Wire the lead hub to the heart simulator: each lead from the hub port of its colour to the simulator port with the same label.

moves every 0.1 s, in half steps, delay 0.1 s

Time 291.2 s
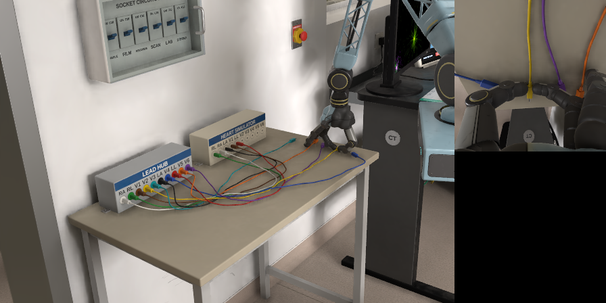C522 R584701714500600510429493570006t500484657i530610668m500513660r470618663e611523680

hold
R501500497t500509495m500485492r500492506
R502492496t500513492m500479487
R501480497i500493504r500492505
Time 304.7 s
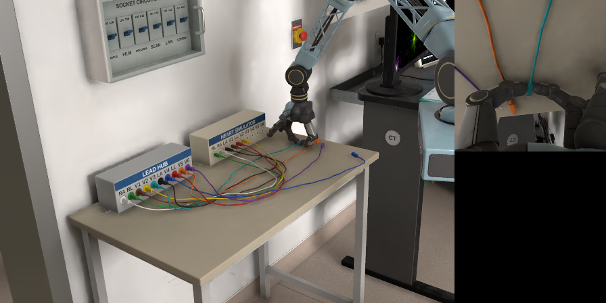C522 R553702733502600509435495576008t500484658i530624657m500515661r470625657e606538690

Rt500505497i500493506m500490495r500493506
Rt500506497i500493506m500490495r500493506
Ri500492506r500492506
Ri500492506r500492506
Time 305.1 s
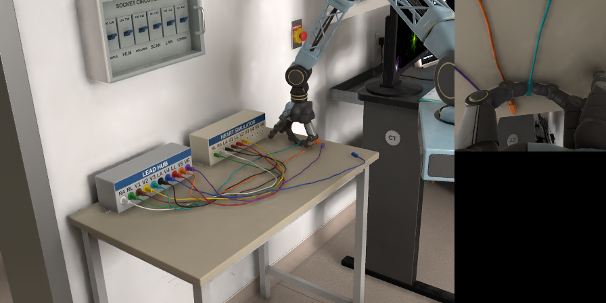C522 R553702733502600509435495576006t500483657i530619662m500513660r470619662e606538690

Ri500492506r500492506
Ri500492505r500492505
Ri500492505r500492505
Ri500492505r500492505
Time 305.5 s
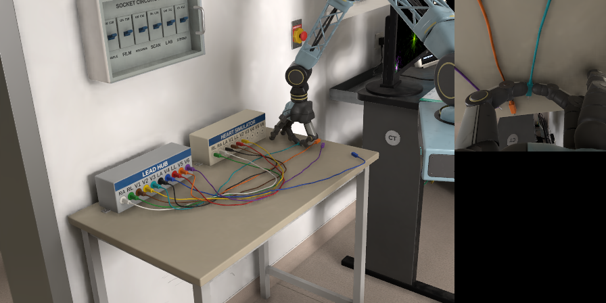C522 R553702733502600509435495576006t500484657i530612667m500513660r470610668e606538690

Ri500492505r500492505
Ri500494504r500495503
Rt500503498i500499501m500494497r500501499
R501500497t500499500i500509494m500501499r500513491
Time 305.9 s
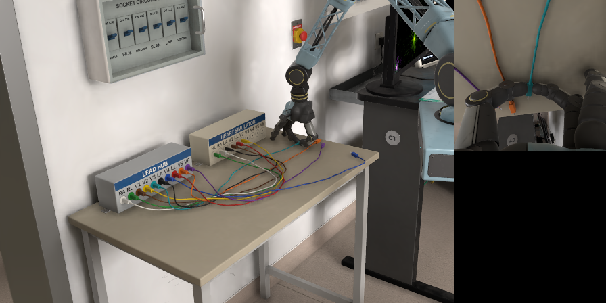C522 R553701733501600509435494576006t500484657i530609669m500513660r470604673e606537690

Rt500496500i500510492m500506500
Rt500495500i500510492m500506500r500516489
R497498499i500509492m500506501r500512490
R495498496i500507494m500502501
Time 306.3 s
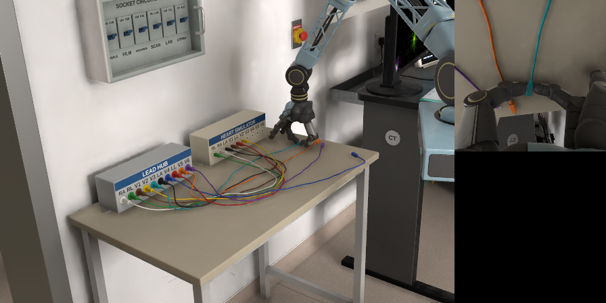C522 R553701733502600509435494576013t500481657i530617663m500517659r470616664e606537690

R495500496
R495502496
R499502498t500500501
R500502500
